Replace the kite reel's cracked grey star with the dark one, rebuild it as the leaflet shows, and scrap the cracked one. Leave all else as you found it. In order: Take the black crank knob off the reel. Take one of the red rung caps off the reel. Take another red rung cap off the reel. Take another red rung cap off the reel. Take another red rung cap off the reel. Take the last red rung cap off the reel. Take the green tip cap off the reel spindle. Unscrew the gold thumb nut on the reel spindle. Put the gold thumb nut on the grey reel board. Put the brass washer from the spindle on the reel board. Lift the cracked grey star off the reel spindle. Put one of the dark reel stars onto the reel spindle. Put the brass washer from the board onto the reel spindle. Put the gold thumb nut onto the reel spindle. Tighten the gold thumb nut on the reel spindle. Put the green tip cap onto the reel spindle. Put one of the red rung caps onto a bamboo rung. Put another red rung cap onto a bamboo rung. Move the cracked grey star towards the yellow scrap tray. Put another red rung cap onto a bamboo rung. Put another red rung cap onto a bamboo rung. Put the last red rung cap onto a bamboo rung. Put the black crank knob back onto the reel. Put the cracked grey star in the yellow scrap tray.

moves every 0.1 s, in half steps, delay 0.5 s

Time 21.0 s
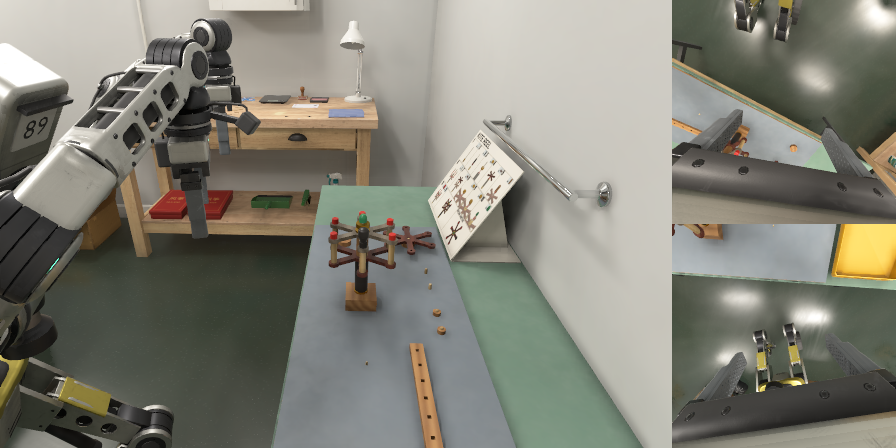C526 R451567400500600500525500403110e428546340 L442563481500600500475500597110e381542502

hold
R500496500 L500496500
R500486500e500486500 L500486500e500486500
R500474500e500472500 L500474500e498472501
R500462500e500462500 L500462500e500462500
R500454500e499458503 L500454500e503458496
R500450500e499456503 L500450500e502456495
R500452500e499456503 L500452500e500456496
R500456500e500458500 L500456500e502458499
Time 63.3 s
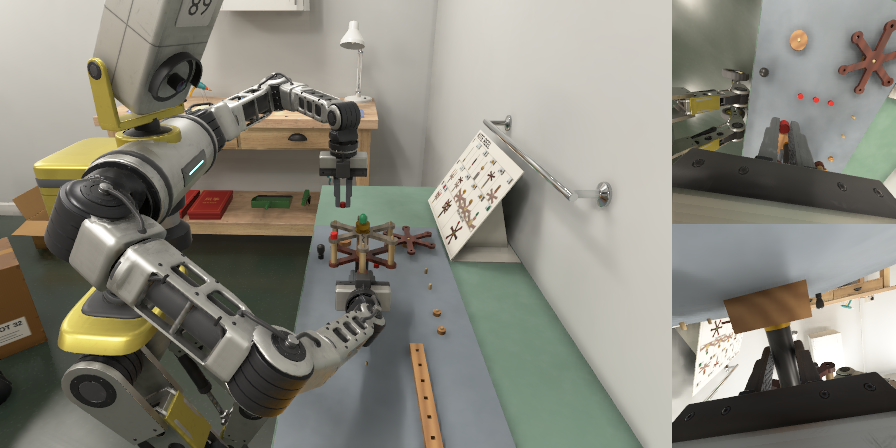C526 R516632463503514599400500503029e482595351 L506610498500600500600501497014e462549555

L500584500
L500560500
L500540500
L500526500
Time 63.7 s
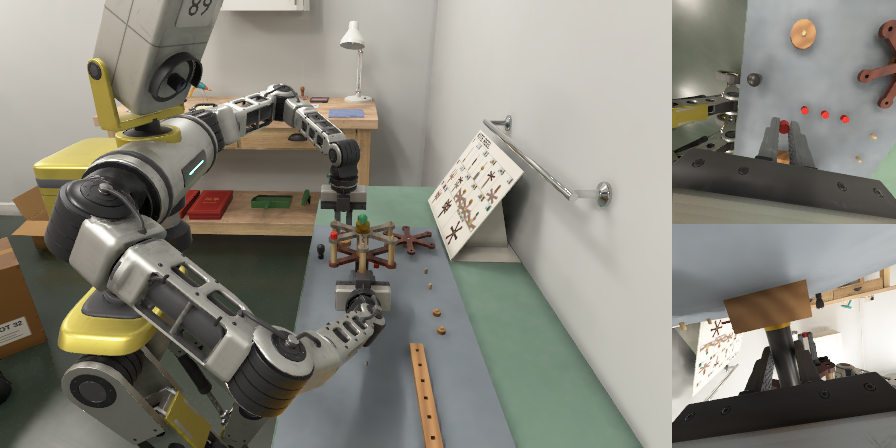C526 R516632463503514599400500503029e482595351 L506632499500600501600500497014e465555553

L500520500
L500512500
hold
hold
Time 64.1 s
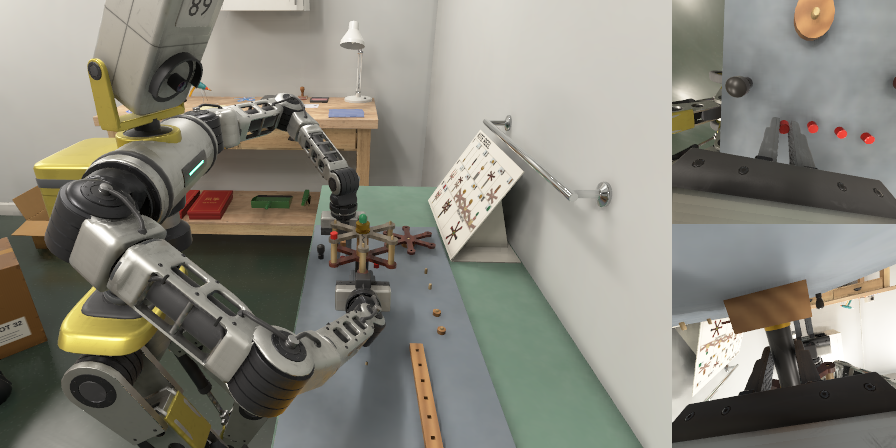C526 R516632463503514599400500503029e482595351 L506647499500600500600500497014e468560551

L500500500500500500519
hold
hold
hold
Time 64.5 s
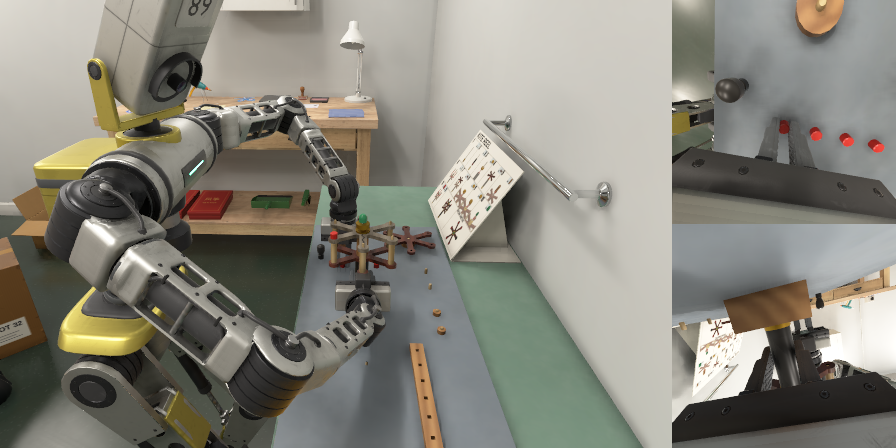C526 R516632463503514599400500503029e482595351 L506649499500600500600500497014e469561551

L500492500
L500476500
L500452500e489478510
L500428500e481470512
L500412500e479468512
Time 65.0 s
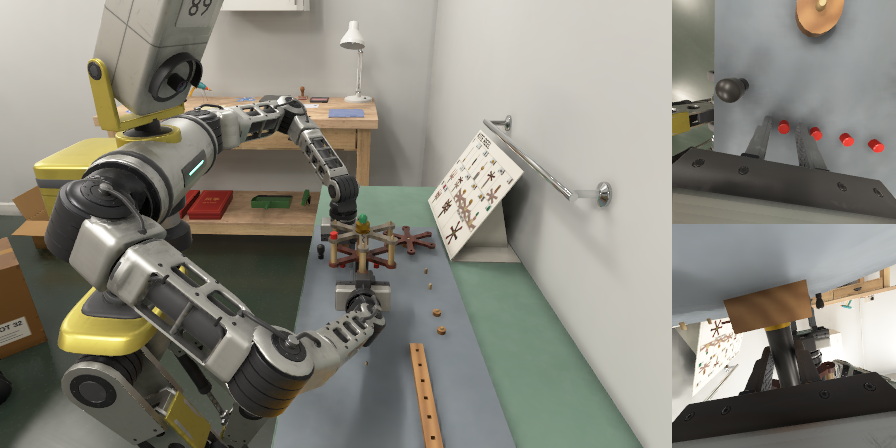C526 R516632463503514599400500503029e482595351 L506649499500600500600500497033e469561551

L500404500e480470510
L499402498e482470509
L500402496e484472508
L499404489e494470501
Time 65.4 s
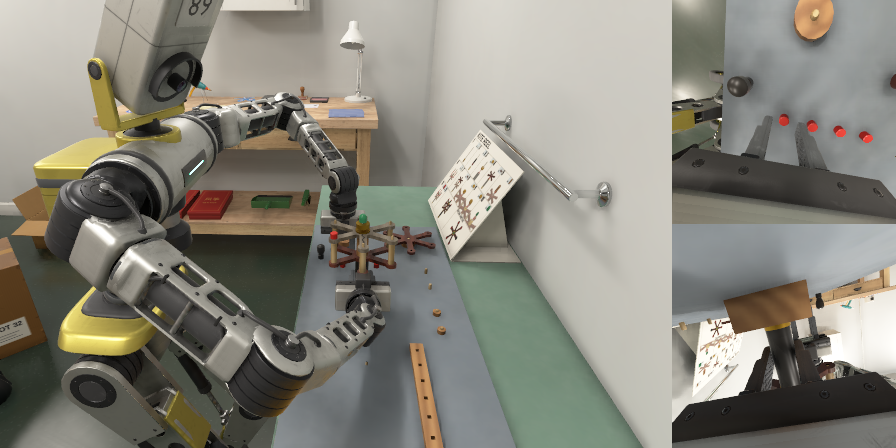C526 R516632463503514599400500503029e482595351 L506642499500600500600500497033e468559552

L497408477
L495418458
L494434438
L493454423
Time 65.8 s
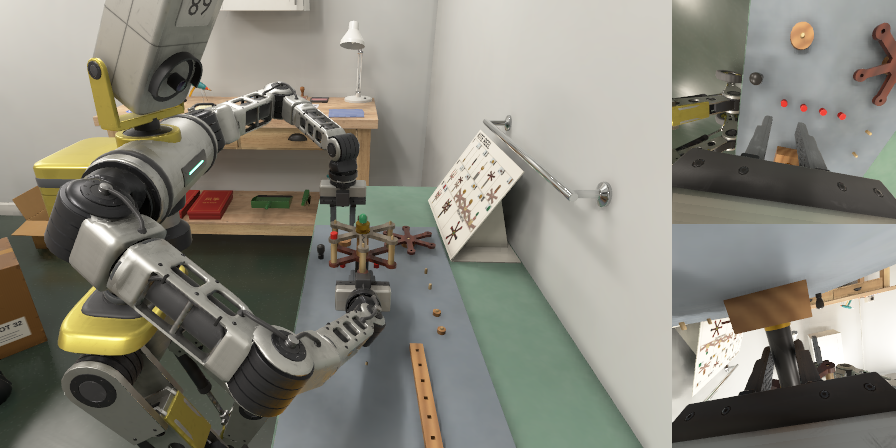C526 R516632463503514599400500503029e482595351 L506618499500600500600500497033e462551555

L490474411e557464448
L488488403e562468436
L489496401e561472430
L490500402e557480430
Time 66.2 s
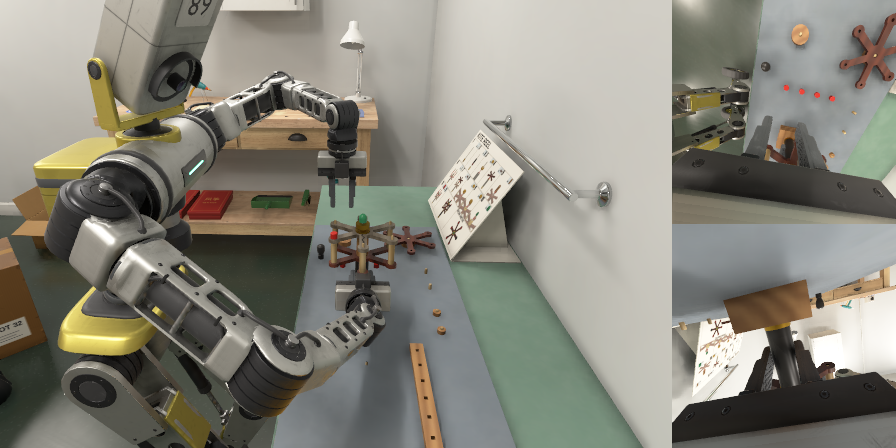C526 R516632463503514599400500503029e482595351 L505600490500600500600500497033e467544551

L489500410e551484426
L490502425e538486437
L494500447
L497500470
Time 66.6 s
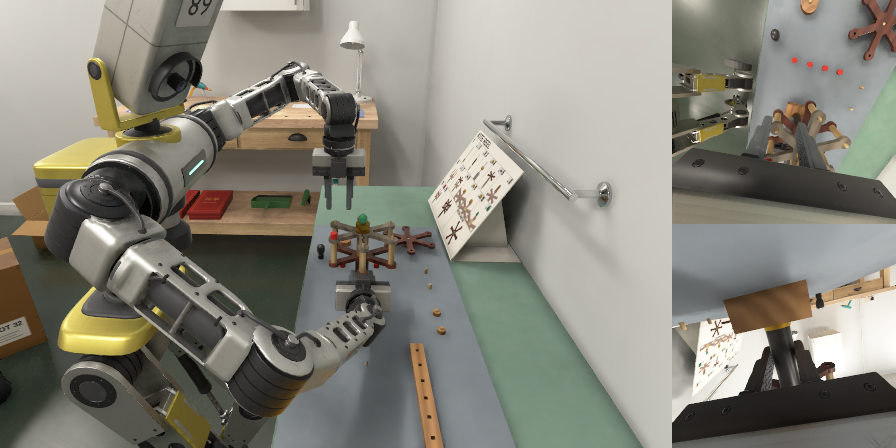C526 R517632463503514599400500503029e482595351 L503597470500600501600500497033e480537537

L498500487
hold
hold
L500514500
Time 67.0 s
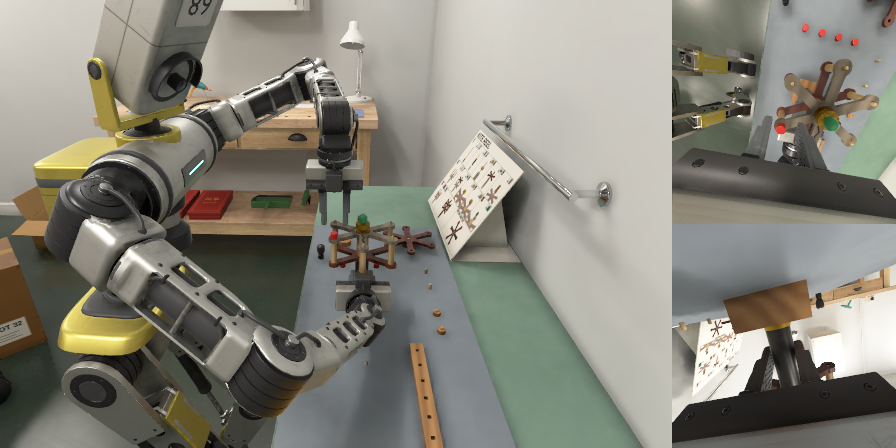C526 R517632463503514599400500503029e482595351 L501597454500600501600500497033e488534524

L500526500
L500528500
L500522500
hold
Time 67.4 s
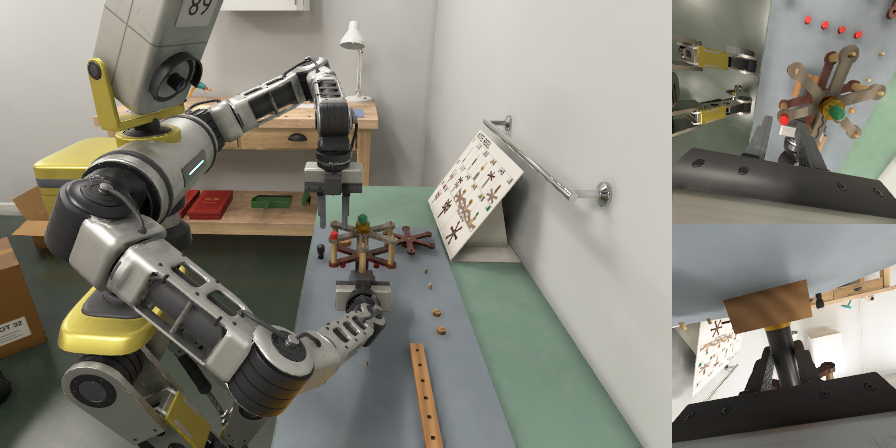C526 R516632463503514599400500503029e482595351 L501597452500600500600500497033e489534522

hold
hold
L500500500500500500467
hold
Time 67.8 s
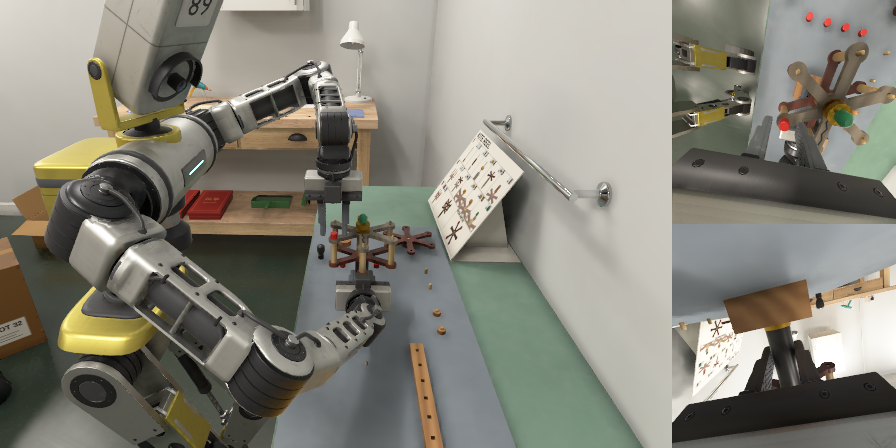C526 R516632463503514599400500503029e482595351 L501602452500600500600500497033e490536522

hold
hold
L501494502
L500484500
L499476503
